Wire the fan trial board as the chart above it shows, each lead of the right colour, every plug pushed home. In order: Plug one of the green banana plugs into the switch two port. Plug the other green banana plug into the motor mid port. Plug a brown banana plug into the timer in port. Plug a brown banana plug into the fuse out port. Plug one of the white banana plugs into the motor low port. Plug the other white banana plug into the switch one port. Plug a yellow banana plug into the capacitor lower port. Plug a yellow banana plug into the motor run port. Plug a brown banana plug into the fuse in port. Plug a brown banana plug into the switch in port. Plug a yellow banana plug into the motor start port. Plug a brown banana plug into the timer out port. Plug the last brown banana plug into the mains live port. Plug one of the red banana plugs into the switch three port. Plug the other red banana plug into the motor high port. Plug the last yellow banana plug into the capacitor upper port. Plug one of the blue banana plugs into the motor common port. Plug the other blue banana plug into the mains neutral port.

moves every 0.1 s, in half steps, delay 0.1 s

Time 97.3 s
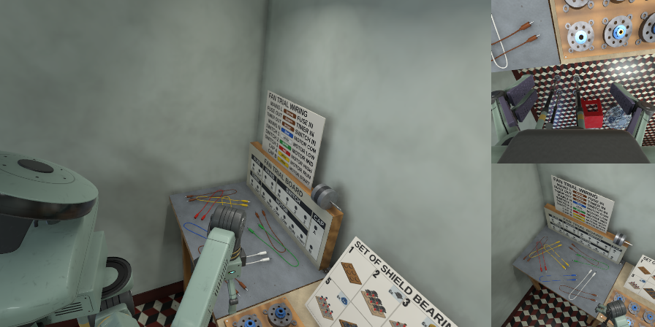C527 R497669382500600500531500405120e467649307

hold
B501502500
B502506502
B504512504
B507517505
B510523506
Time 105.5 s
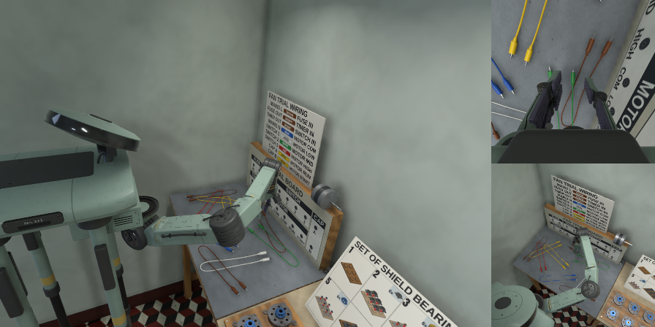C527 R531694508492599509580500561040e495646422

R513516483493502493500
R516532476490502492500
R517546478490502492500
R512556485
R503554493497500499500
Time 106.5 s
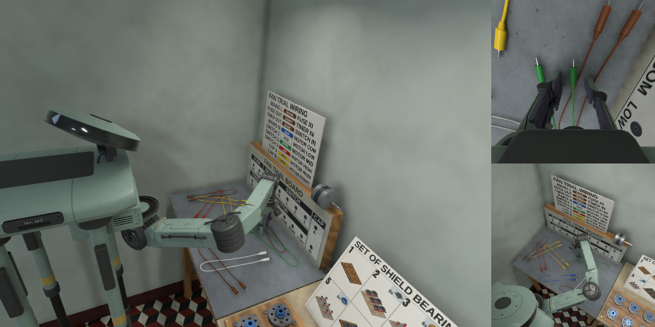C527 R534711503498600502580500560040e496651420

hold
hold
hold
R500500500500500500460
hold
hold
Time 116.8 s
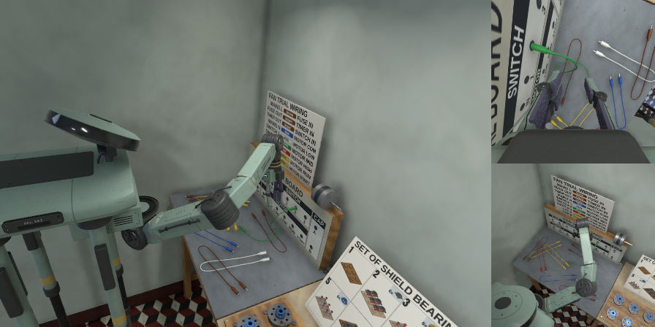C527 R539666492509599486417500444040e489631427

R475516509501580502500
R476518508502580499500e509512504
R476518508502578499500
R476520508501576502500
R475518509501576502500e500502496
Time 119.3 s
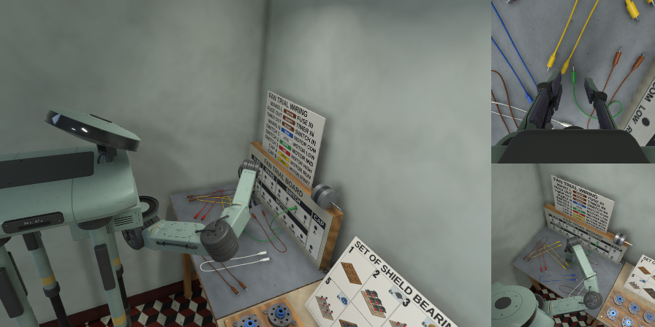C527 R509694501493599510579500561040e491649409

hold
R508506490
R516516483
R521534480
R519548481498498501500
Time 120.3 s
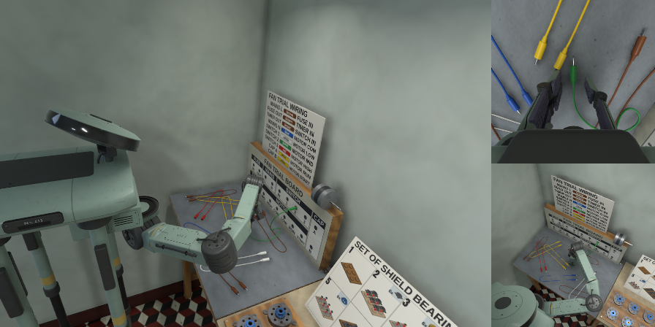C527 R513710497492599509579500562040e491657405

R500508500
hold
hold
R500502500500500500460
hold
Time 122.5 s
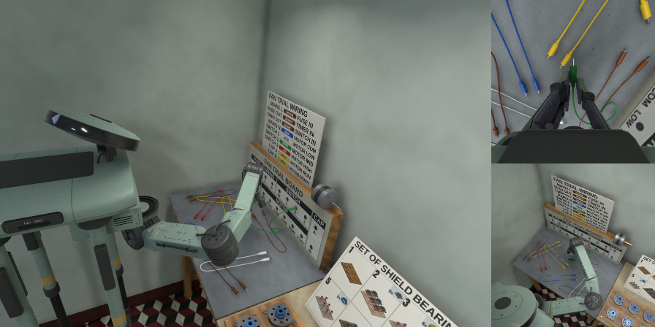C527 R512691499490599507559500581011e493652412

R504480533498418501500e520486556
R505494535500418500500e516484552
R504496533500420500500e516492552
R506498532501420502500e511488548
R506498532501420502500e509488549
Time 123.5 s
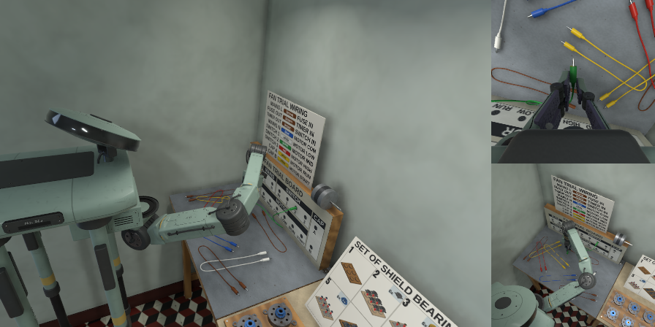C527 R514686516491599488424500565011e500647439

R503502531500420500500e498486534
R503500531500420500500e498490532
R503500531500420500500
R503500531500420500500
R502500529499420498500
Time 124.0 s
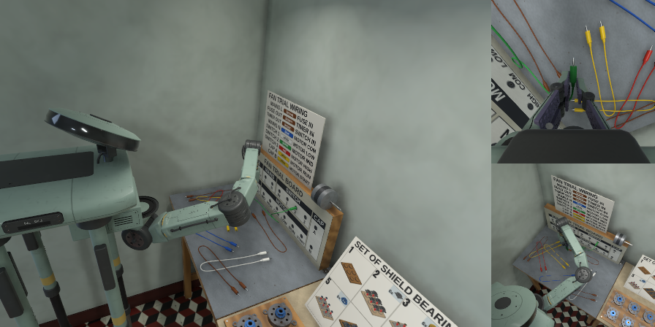C527 R515687525501599485400500496011e501647448

R502502529499420498500e500498519
R502502529500420500500e494484513
R504502528500420500500e496490509
R504502528500420500500
R504502528500420500500
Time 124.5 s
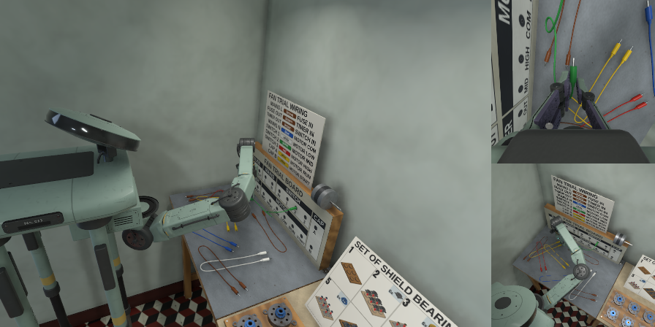C527 R516687533512599488429500429011e500646452

R503502531502420499500
R504504528501420497500
R505506527501420497500
R506508529500422500500
R512516530500424500500
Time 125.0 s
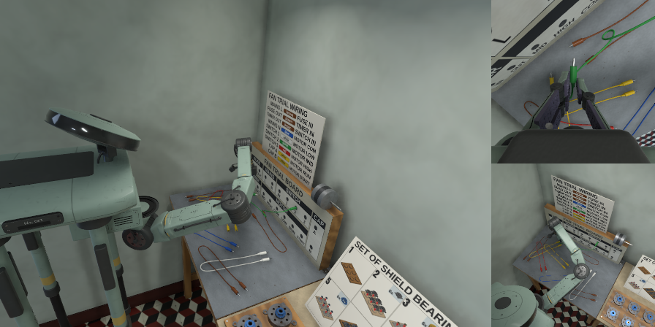C527 R517688540517598500496500400011e502651453

R519526531501434497500
R525536529502446499500
R524534520500468500500
R520528513500486500500
R510514505
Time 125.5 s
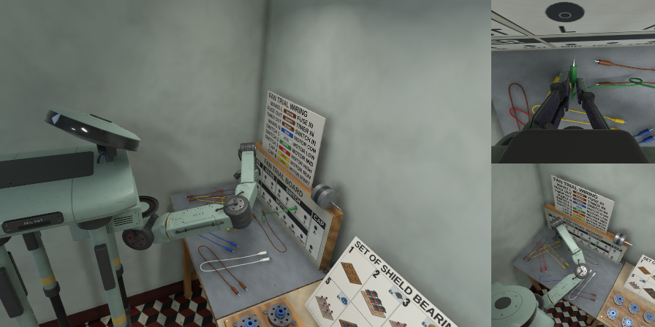C527 R522696547516599507541500409011e504657456

hold
R500500500
hold
hold
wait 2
R504498502498500504500
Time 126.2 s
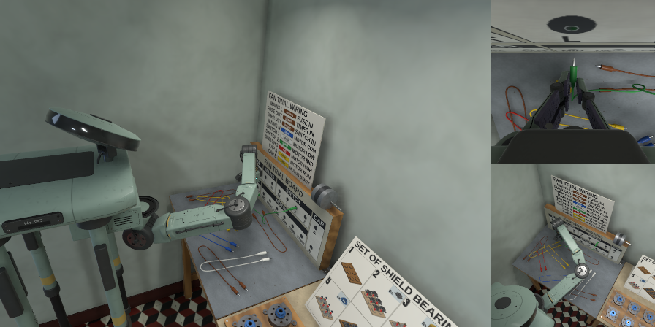C527 R523697548516598508542500409011e504658456

R506496506496500509500
R507498507496500509500
R508500505
R509500504
R512500504
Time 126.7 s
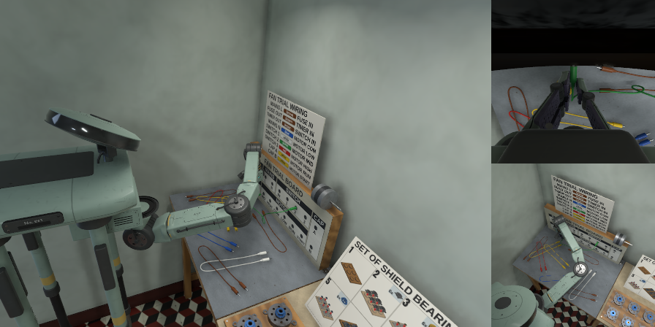C527 R525696549511599505542500409011e504658459

R510500505
R510500505
R510500505501500497500
R510502505503500493500
R510502505504500491500
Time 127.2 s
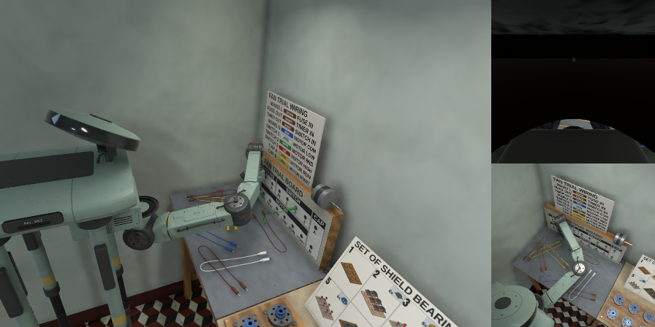C527 R528696550512599505542500409011e503658461

R512500504505500492500
R516500507
R517500508502500496500
R514500508
R513500506
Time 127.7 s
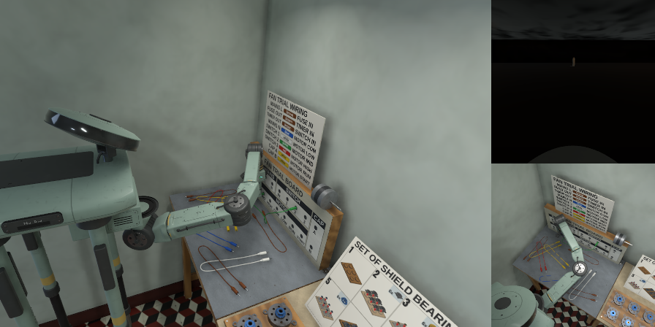C527 R529697551514599506542500409011e503658461

hold
R509500504
R506500501
R501500502
R500500500
R500500500
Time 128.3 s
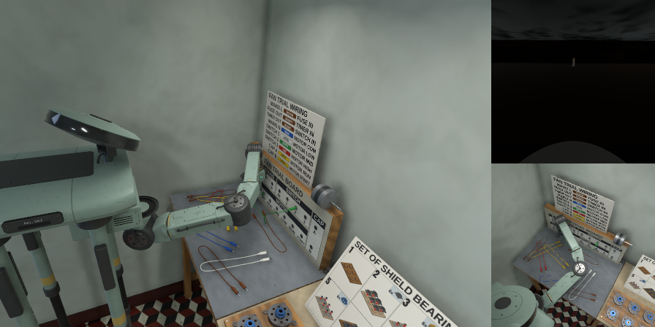C527 R529697551516599507542500409011e504658460

hold
hold
R500500500500500500515
hold
hold
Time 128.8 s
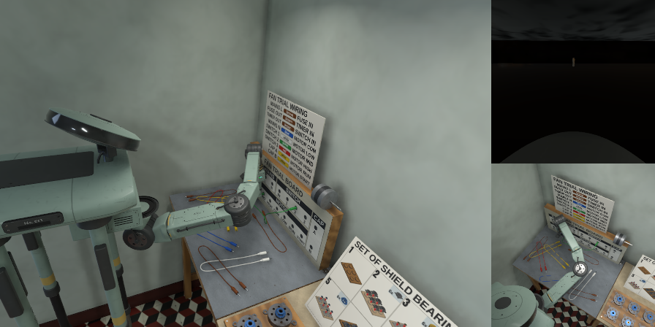C527 R529697551516598507542500409017e504658460

hold
hold
hold
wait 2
R500484500500500500515
R497464499
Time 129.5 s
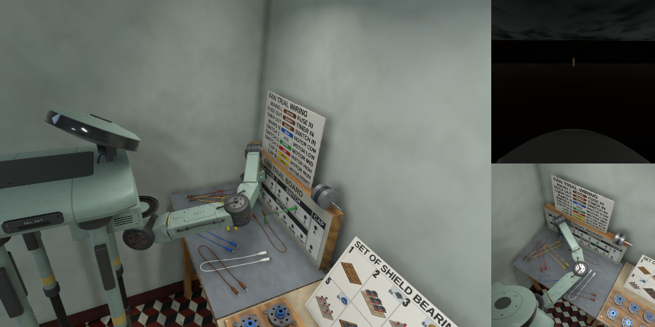C527 R529696551516598507542500409026e503657460

R494434499
R493412497
R492396495
R490390487500502500500
R487408456500512500500
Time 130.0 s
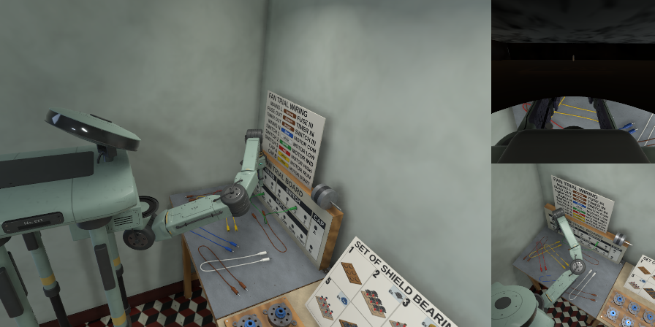C527 R527672549516598508541501409041e499645463

R485442420500522500500
R487478392498530501500
R488502383498534501500e502506397
R488516383499534503500
R489520380499534503500
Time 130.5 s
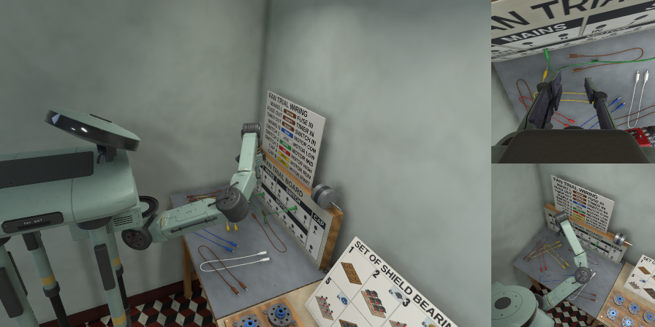C527 R523666523517598504517501401041e498643440

R489522380498534504500
R488524383498534504500e461490392
R487526381498536504500e450486390
R488524383499534503500e453502398
R489526380500534504500
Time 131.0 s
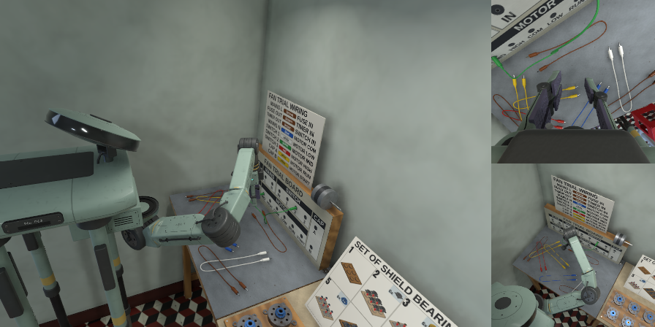C527 R520671492516599498486501401041e488643411

R488526383500534504500
R486524384499534503500e428498411
R488524383499534503500e417490415
R490524381499534503500e420504420
R489524384499534503500
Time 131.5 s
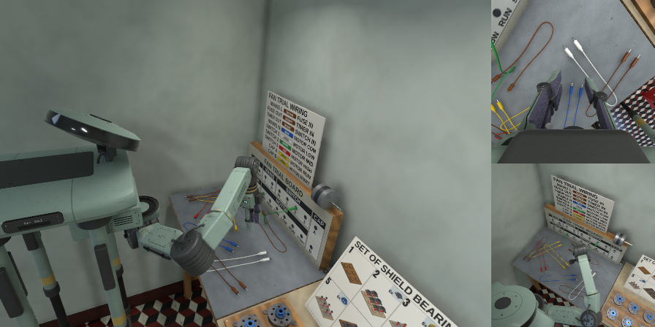C527 R517678460513599494456501410041e470645387

R488524383499534503500e419514435
R487524381499534503500e404494444
R489526387501532502500e409500453
R489530396501530502500
R492540415501524502500
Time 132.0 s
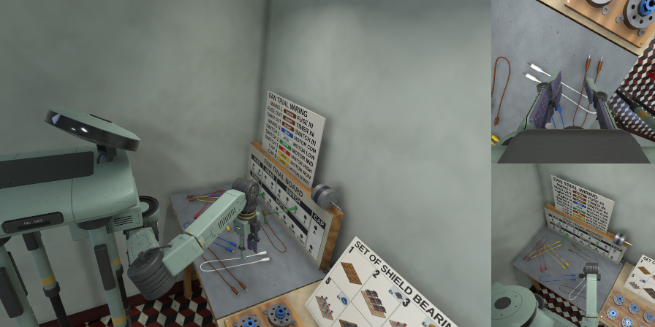C527 R514685430510599492431501427041e447648372

R494544440498518501500
R497540469498510501500
R500530488
R499518498
hold
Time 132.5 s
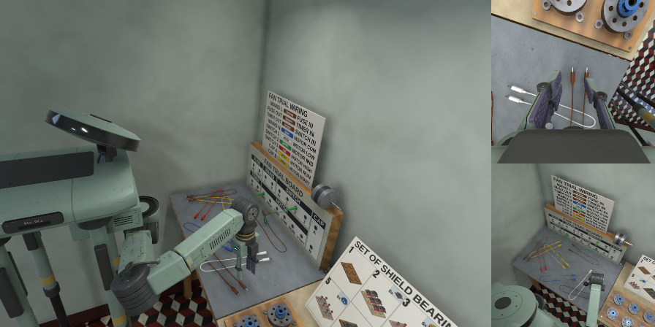C527 R513694422508599491425500433041e442654369

hold
hold
R494506509499502498492
R486516518
R482532523
R482546523
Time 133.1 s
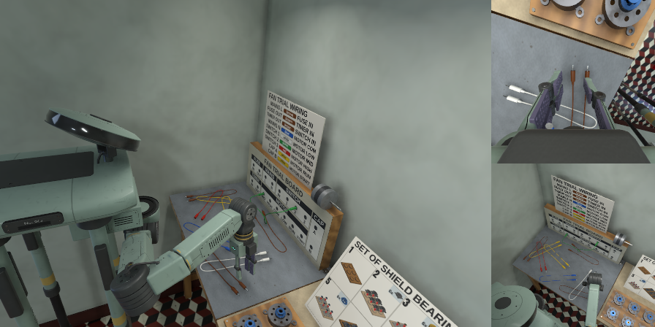C527 R511696424509599491425501434033e442654368

R486556516
R494556506
R500544500
R500528500
R500516500
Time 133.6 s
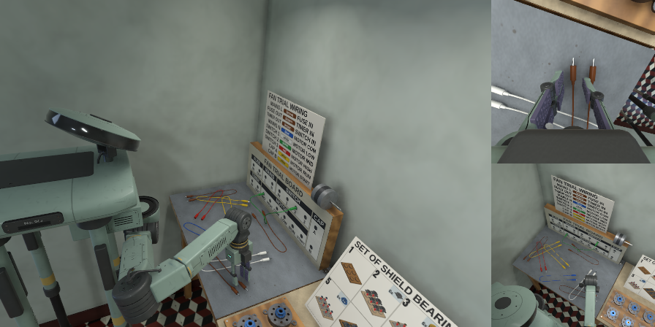C527 R509709427509599491425500434033e442659367

R500510500
hold
hold
R500500500498500501467
hold
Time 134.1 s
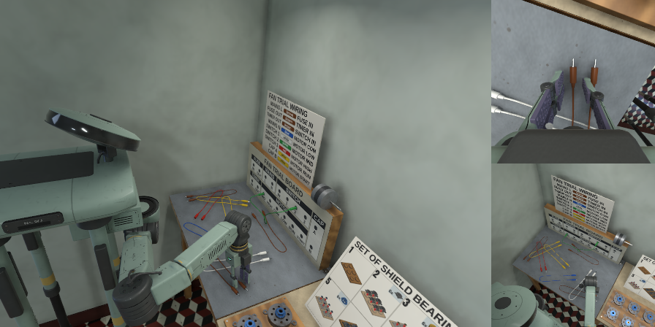C527 R509711427509599491425500434033e442660367

hold
hold
hold
hold
hold
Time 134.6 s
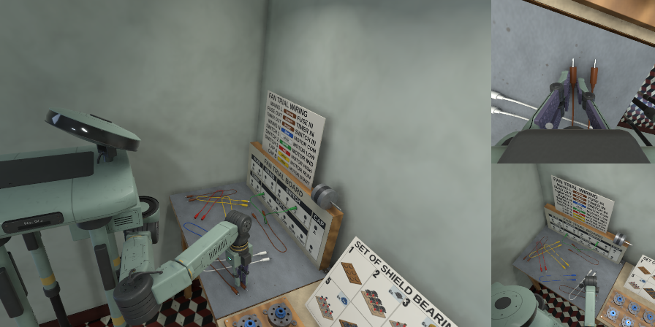C527 R509711427508599490425500434011e443660367

hold
hold
hold
R498482501500498500500
R495460503500496500500
R493430511499486498500
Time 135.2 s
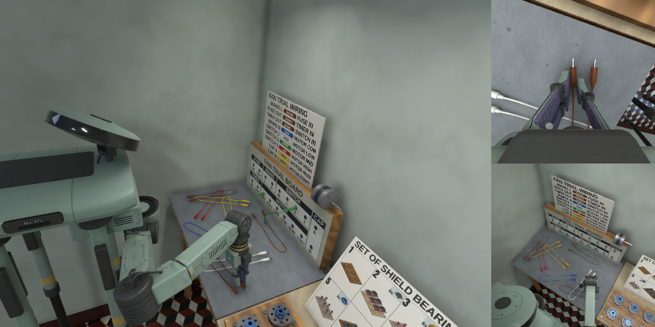C527 R509710427508599490425500434011e443659367

R490408522498474497500
R487392536498462497500
R486380546495450496500
R485378556494440494500
R486382561496436493500
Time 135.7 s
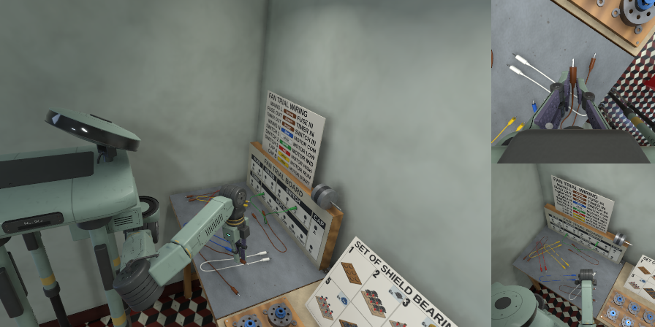C527 R506684434515599491446500416011e444650371

R485384559496436490500e530462529
R485380559498436485500e526462531
R486380553499442479500e529472527
R487378548500446474500e540486527
R488378541504450469500e536490524
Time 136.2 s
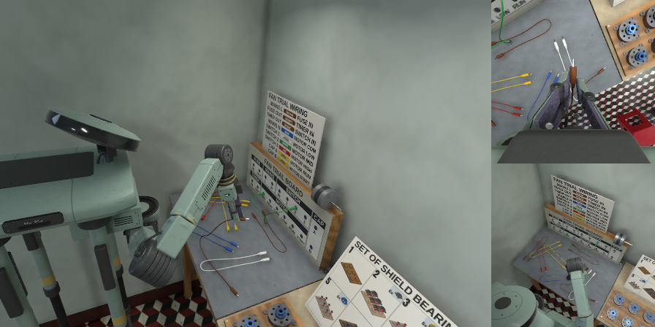C527 R501649451532595502505500400011e455640380

R488376538508452464500e536496524
R490376532512458459500e529496520
R489374528517462456500
R490374522523468453500e502496503
R492372521526468451500e503504501
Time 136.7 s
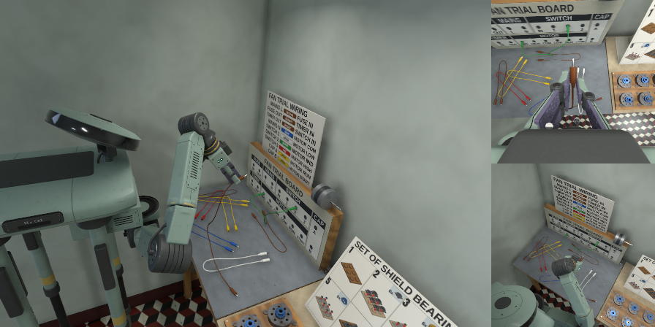C527 R498619459555580525541500409011e460638384

R494372518530470450500e520514506
R494372518533470451500e532520510
R497372518537472453500
R496382524536472459500
R489438554521474477500
